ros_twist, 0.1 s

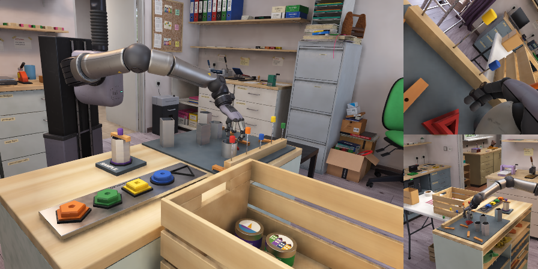R 642 -56 54, 0 0 -100, 84 -54 0, 45, tips 13 11 104, 20 68 105, 5 68 105, -8 34 55. Base. Camera 810 -1016 340, -28 92 -28, 95 30 5

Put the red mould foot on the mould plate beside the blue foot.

twist: {linear: {x: 0.000, y: 0.000, z: 0.000}, angular: {x: 0.00, y: 0.00, z: 0.00}}
gripper: {position: 0.045}
thumb: {thumb_x: 0.000, thumb_y: 0.000, thumb_z: 0.000}
index: {index_x: 0.000, index_y: 0.000, index_z: 0.000}
middle: {middle_x: 0.000, middle_y: 0.000, middle_z: 0.000}
ring: {ring_x: 0.000, ring_y: 0.000, ring_z: 0.000}
cmd_vel: {linear: {x: 0.000, y: 0.000}, angular: {z: 0.00}}
